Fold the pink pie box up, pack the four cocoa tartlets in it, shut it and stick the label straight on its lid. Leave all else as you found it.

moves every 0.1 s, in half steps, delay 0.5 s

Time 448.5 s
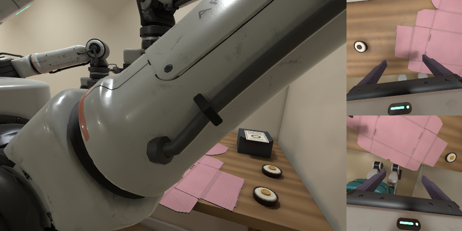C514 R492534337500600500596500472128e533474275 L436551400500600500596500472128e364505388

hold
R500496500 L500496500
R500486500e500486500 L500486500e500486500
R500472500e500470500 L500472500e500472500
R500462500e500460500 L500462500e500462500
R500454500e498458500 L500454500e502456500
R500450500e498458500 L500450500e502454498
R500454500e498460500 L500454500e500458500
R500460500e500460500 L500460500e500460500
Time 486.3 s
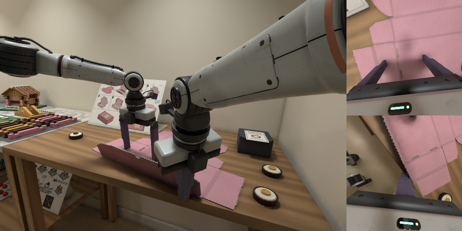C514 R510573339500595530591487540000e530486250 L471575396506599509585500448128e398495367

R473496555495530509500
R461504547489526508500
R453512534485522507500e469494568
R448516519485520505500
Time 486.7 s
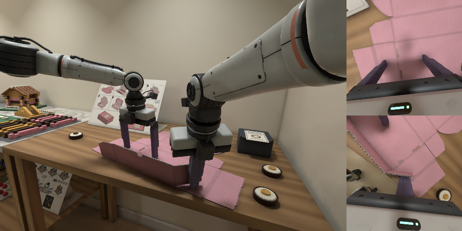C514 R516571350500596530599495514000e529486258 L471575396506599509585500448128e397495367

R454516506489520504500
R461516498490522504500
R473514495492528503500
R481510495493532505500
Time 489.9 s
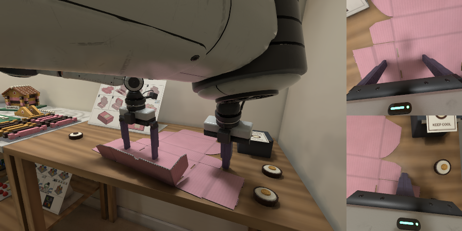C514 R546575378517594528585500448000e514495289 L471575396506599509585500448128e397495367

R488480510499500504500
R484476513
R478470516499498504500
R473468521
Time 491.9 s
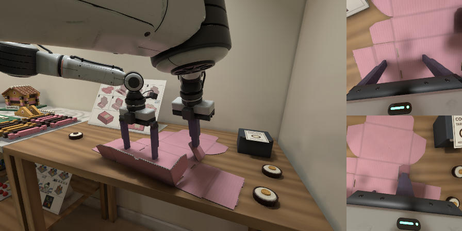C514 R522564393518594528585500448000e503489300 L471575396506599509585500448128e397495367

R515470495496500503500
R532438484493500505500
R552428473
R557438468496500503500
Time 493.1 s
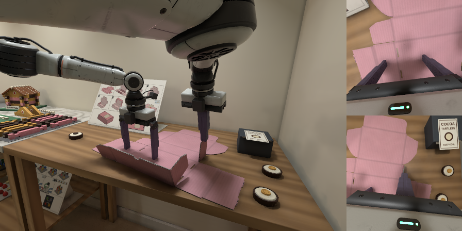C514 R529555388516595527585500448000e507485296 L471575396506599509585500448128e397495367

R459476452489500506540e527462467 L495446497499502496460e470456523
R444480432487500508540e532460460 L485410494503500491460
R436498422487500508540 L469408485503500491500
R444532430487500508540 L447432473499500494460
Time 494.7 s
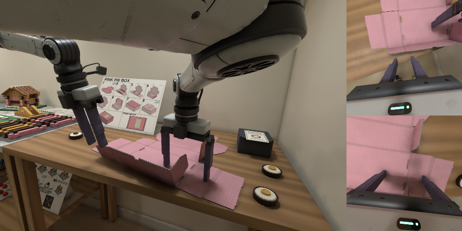C514 R512575368505600508585500448128e513489290 L442558366522597514585489448025e358478381

L504504560
L502500559
L514500557
L529498554
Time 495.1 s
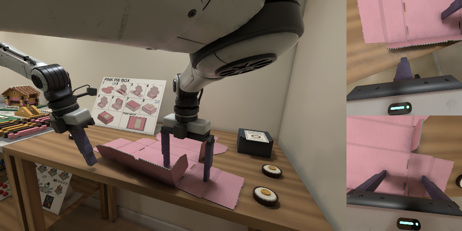C514 R512575368505600508585500448128e513489290 L441572370526596514585485449000e355485382

L543494548
L553490536
L560490520
L563496503499502504500e571498488
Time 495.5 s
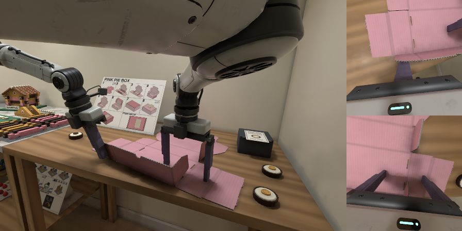C514 R512575368505600508585500448128e513489290 L443572383526595514584484449000e354486382

L561506488496502511500e578496481
L552512473494502513500
L540516463492502514500
L528516461494500511500
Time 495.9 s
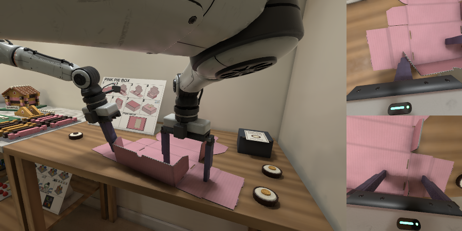C514 R512575368505600508585500448128e513489290 L452570391526596514584484449000e361488381

L518516464495500509500
L509512472497500507500
L503510481497500505500
L503508491
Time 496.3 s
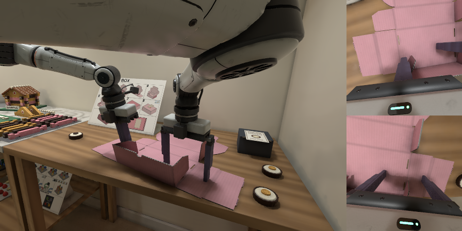C514 R512575368505600508585500448128e513490290 L464571387518598510585489448000e377488378

L504504499498500502500
hold
hold
hold
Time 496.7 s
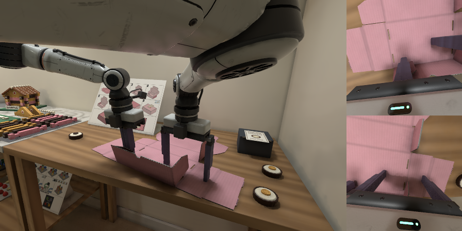C514 R512575368505600508585500448128e513489290 L467573379512599507585493448000e386490374

hold
hold
L503508506
hold
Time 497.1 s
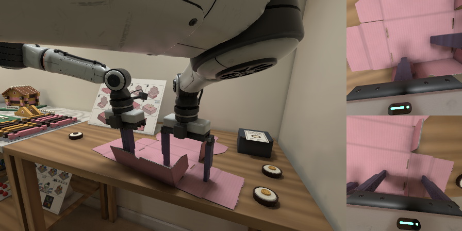C514 R512575368505600508585500448128e513489290 L467573378511599506585494448000e387490373

hold
L503506504
hold
hold
L501498508
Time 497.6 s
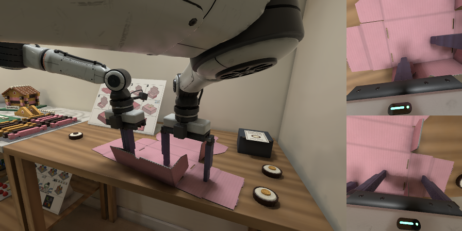C514 R512575368505600508585500448128e513489290 L467574379511599506585494448000e387490373

L494476534504500499500
L486452563508500497500
L479452579508500497500
L472464588510500498500
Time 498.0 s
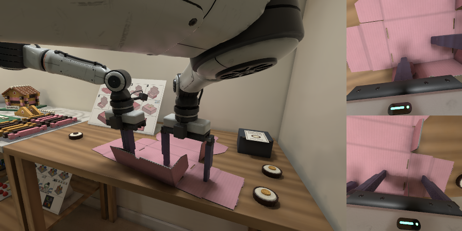C514 R512575368505600508585500448128e513489290 L467574379511599506585494448000e387491373

L469476591510500498500
L469484591510500498500e469486509
L474494596510500498500
L484500596510500498500
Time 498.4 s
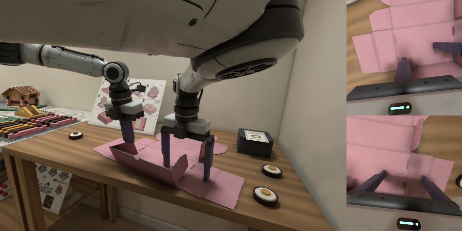C514 R512575368505600508585500448128e513489290 L465566388513599510585494448000e384488375

L502510597510500498500
L520524592510498496500
L524550567510498496500
L517572540510500498500
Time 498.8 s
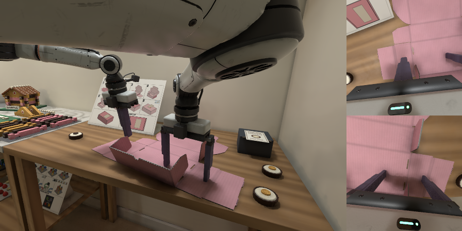C514 R512575368505600508585500448128e513490290 L457561407514597517585497448000e377485378

L512566520510500498500
L509544507
L513522496e503504495
L519508491502500500500e511496496
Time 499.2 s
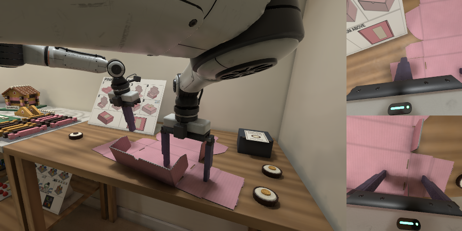C514 R512575368505600508585500448128e513490290 L458564427516596524585498448000e380489376

L517502493e510496496
L513496496e502494498
R498534500 L513490496
L513486496
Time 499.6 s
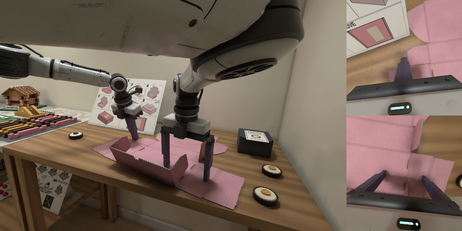C514 R512575368505600508585500448128e513490290 L460575430517594529585500448000e385497374

L517480493
L519474493
L525470490
L530468485
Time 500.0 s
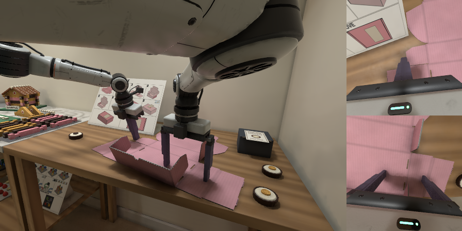C514 R512575368505600508585500448128e513489290 L460574430517594530586501448000e386496374

L537470481
L541474479
L547482476501502496500
L548490474503502493500
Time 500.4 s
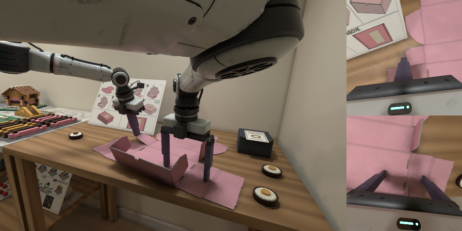C514 R512575368505600508585500448128e513489290 L462568429516594530586502448000e386493374

L547502476503500495500
L541504481505500495500e520492488
L541512479505500495500
L541516479505500495500
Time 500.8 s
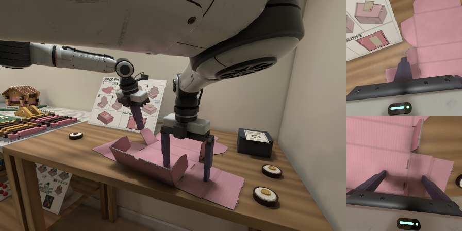C514 R512575368505600508585500448128e513489290 L467560426517594531586501448000e389490372

L539524479506500497500
L535526482508500497500
L534532486507502495500
L529540489507502495500
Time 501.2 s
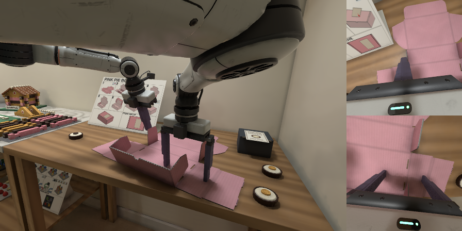C514 R512575368505600508585500448128e513489290 L476559420521592534585500448000e394488370

L521546490506500497500
L515544493
L510530498502500500500
L503506504500500500500
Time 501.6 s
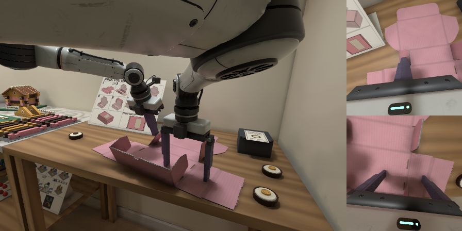C514 R512575368505600508585500448128e513490290 L484563415524589539585500448000e398490366

L488470512494500503500
L471438523489500506500
L455430534485500509500
L448438539487500508540e471460519
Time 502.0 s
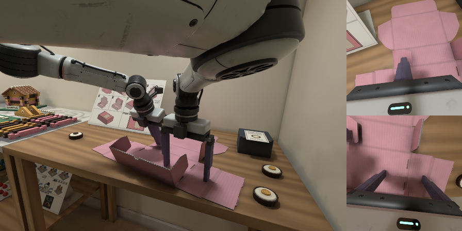C514 R512575368505600508585500448128e513490290 L488571413526587543585500448000e401495364

L481458544502500498500e482472513
L521476541516500489500
L526492524513500494500
L512506510
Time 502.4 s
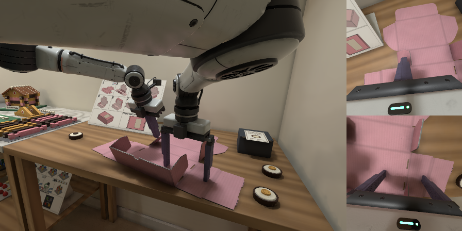C514 R512575368505600508585500448128e513490290 L484562416524589538585500448000e399492366

L503538506502500500500
L503564504
L503552504
L503520504
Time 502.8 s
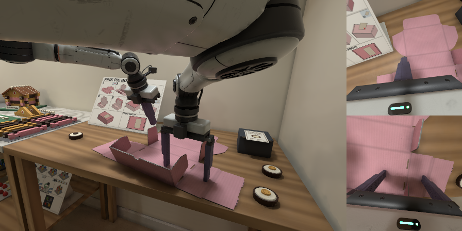C514 R512575368505600508585500448128e513489290 L481553424526587542585500448001e394486369

hold
hold
L503504504498500500495
hold
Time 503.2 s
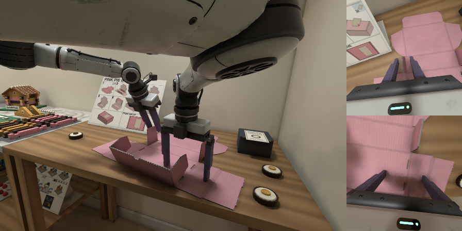C514 R512575368505600508585500448128e513489290 L482561424526587543585500448040e395490368

hold
hold
L502506502500500500495
hold
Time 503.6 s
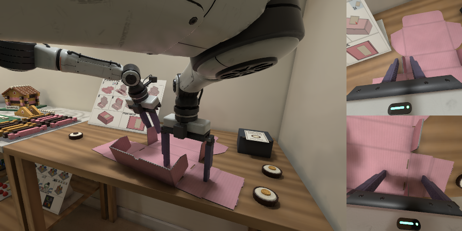C514 R512575368505600508585500448128e513489290 L482561424526586543585500448040e395491368

L503504506500500500495
hold
L502504502500500500495
hold
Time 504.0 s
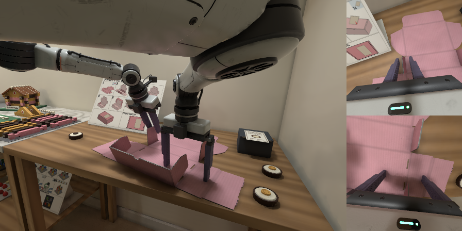C514 R512575368505600508585500448128e513489290 L482561424526587543585500448030e396491368

L503504504498500502495
hold
L503506504500500500495
hold
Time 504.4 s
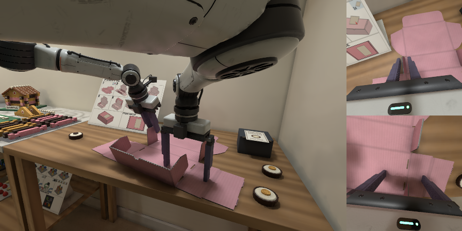C514 R512575368505600508585500448128e513489290 L482562424527586543585500448020e395491369

L503504504500500500497
hold
L503504504498500500497
hold
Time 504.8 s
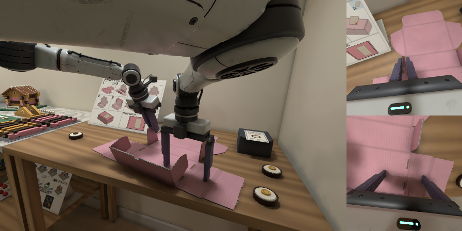C514 R512575368505600508585500448128e513489290 L482561424526587543585500448010e396491368

L500504502
L497502494495500505500
L491500483489500508500
R500534498500500500500 L485492472485500509505
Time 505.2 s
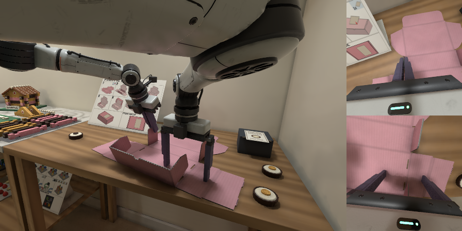C514 R512575368505600508585500448128e513489290 L482561424526586543585500448003e395491368

L484488464482502511500
L483488460480502512505
R502534500 L482490456480502514500
L480498455480502512500e502486500
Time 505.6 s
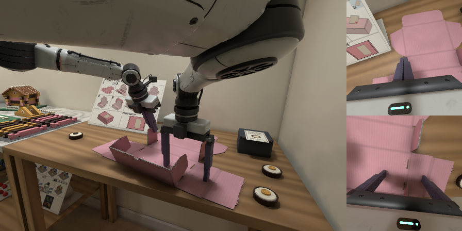C514 R512575368505600508586500448128e513489290 L481561424525587542585500448002e395491368

L480506453480504512500
L480518453480504512500
L480526453480504512500
L480538457483504509500
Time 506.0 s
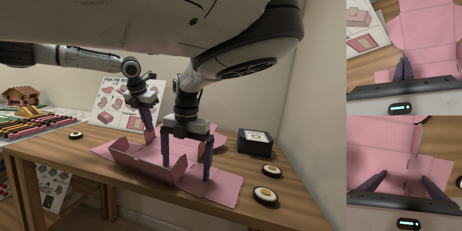C514 R511575368504600508586500450128e513489290 L476558417518593531586500449003e395488369

L483546460489502506500
L486552466491504506500
L489556471
L495556481494502503500
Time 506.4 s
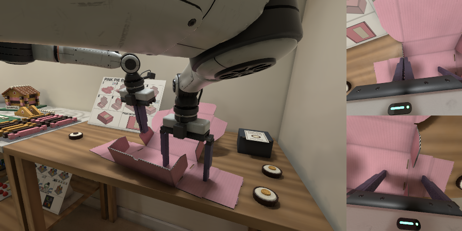C514 R511575368504600508586500450128e513490290 L472559410513597522586500449003e394487369

L500554490
L504546497e504514499
R501528496 L502550500
R497492484500504500500 L505534503
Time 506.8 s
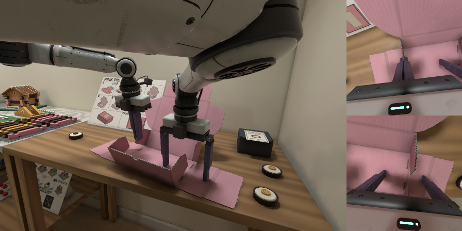C514 R511575368505600508586500450128e513490290 L468564403510598517586500449003e391488371

R493450471502502500495
R489414461504502499500e530440448 L500514498
R481408448504500497500
R477420439504500497500
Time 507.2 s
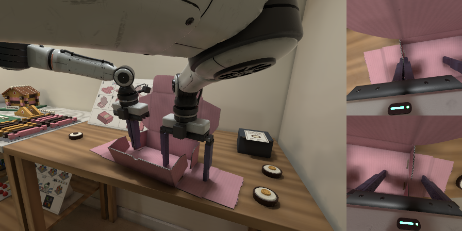C514 R511575368505600509586500449128e513490290 L467571400509598517586500449003e390491372

R477432435502498500500
R485458460500484498495
R494486487495470497500
R500500500493464497495
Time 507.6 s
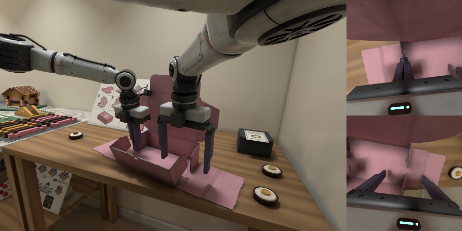C514 R509562360506599511585500448128e518482283 L468573401510598516585500448003e390492372

R500502500495464497500
R500502500497464496495e498494500
R500502502497464496500
R500500502497464496495
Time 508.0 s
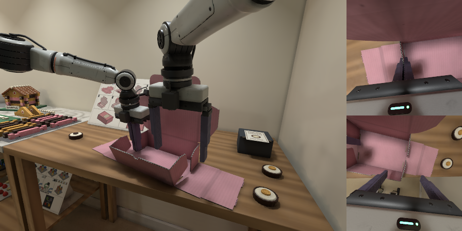C514 R505550350507599513591498459118e523474270 L468573401510598516585500448003e390492372

R500502500497464496500
R502502500497464496495
R500500500497464496500
R500500502497466496495
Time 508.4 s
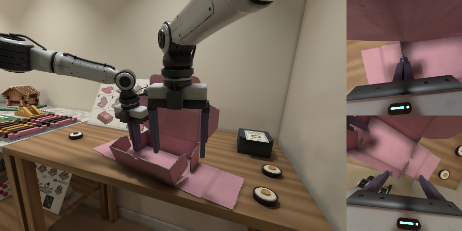C514 R505550350507599512598495483108e523474271 L468573401510598516585500448003e390492372

R500502502497466494500
R500502500497464494495
R500502500497464496500
R502502502497464496495e498496502
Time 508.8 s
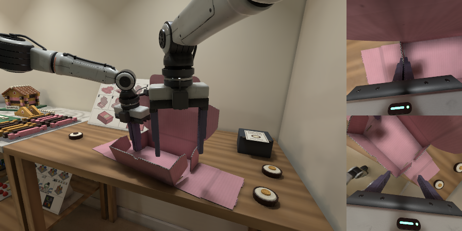C514 R505550350506599512599492515098e523475270 L468573401510598516585500448003e390492372

R502502502497464496500
R500500500497464496495
R500502500497464496500
R500502502497464496495
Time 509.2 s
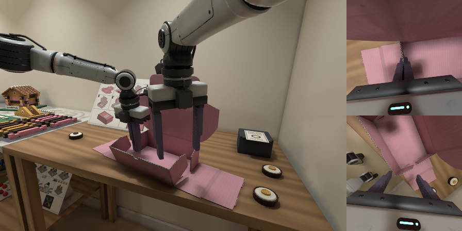C514 R505550350507599512592490538088e523475271 L468573401510598516585500448003e390492372

R500500502497464496500
R500500500497464494495
R500502500497468494500
R500502502498480498495
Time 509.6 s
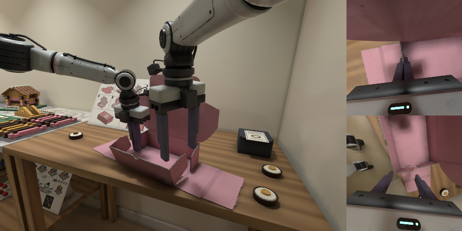C514 R505550350506599511577488562078e523475271 L468573401510598516585500448003e390492372

hold
R500502500500500500495
hold
R502500502500500500495
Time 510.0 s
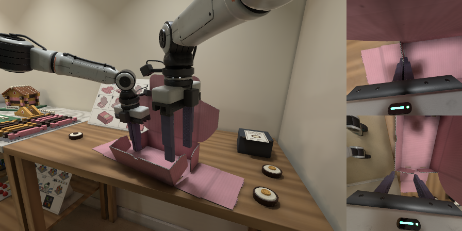C514 R505550350507599511556487582068e523476271 L468573401510598516585500448003e390492372

hold
R500500500500500500495
hold
R500502502500502500495
